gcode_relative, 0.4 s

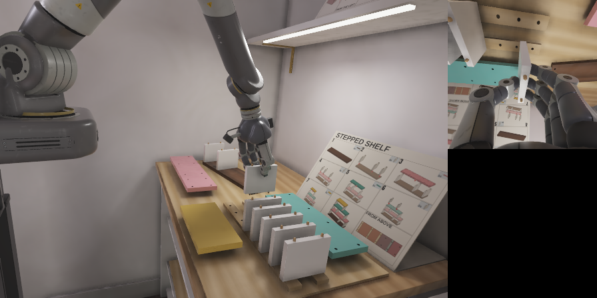R 633 -65 157, 31 0 -95, 8 100 3, 8, tips 0 -16 176, 30 15 178, 0 15 178, -30 14 178. Base. Camera 121 -715 419, 48 84 -25, 88 -48 6

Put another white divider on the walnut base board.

G91 G1 X65.4 Y62.3 Z3.0 A0.5 B0.0 C4.8 S0.0
